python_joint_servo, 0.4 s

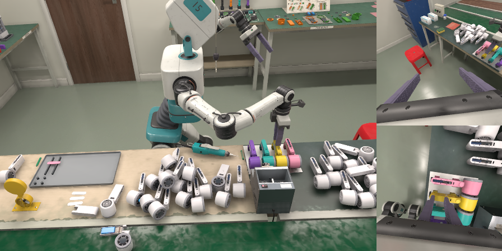R joints 92 61 -84 94 -88 98 -147, 478 -354 824, 0 0 -100, 1 -100 0, 31. L joints 108 50 -70 117 89 -78 39, 492 111 1045, 60 -38 -71, -54 -84 0, 128. Torso joints 204. Base. Camera 132 -1410 1752, -5 79 -61, 100 1 -6
right.servo_j([1.614, 1.058, -1.458, 1.638, -1.538, 1.715, -2.565])
right.gripper.move(0.031)
left.servo_j([1.883, 0.877, -1.221, 2.044, 1.547, -1.367, 0.680])
left.gripper.move(0.128)
torso.move(0.204)
base.move(0.000, 0.000, 0.000)

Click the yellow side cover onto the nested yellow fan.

right.servo_j([1.595, 1.060, -1.464, 1.640, -1.548, 1.694, -2.566])
right.gripper.move(0.028)
left.servo_j([1.882, 0.876, -1.222, 2.042, 1.546, -1.367, 0.680])
